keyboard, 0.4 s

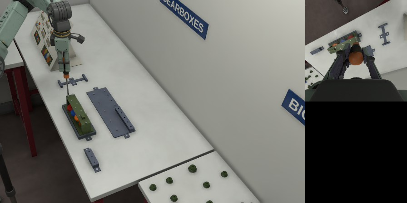R -290 873 1190, 0 100 0, -8 0 100, 31. Base. Camera 1921, 6 66 75, 100 -9 0

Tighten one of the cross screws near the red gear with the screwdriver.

> s1 q44 x29
